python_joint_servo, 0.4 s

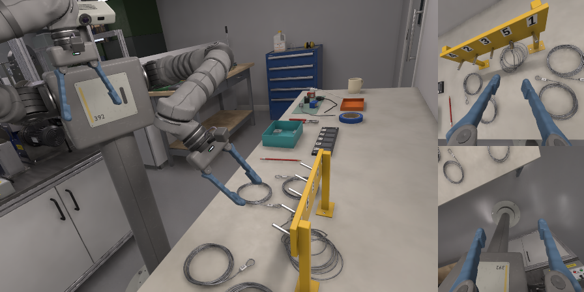R joints 115 33 -74 121 -102 129 -141, 327 -94 402, 0 0 -100, 18 -98 0, 124. L joints 98 14 -108 81 -146 105 34, 676 114 176, 43 37 -82, 5 -92 -39, 52. Camera 1070 -213 533, -75 51 -41, 61 78 -16
right.servo_j([2.013, 0.579, -1.295, 2.112, -1.775, 2.243, -2.468])
right.gripper.move(0.124)
left.servo_j([1.714, 0.242, -1.888, 1.413, -2.544, 1.824, 0.599])
left.gripper.move(0.052)

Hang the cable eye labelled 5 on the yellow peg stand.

left.servo_j([1.734, 0.242, -1.889, 1.455, -2.534, 1.859, 0.614])
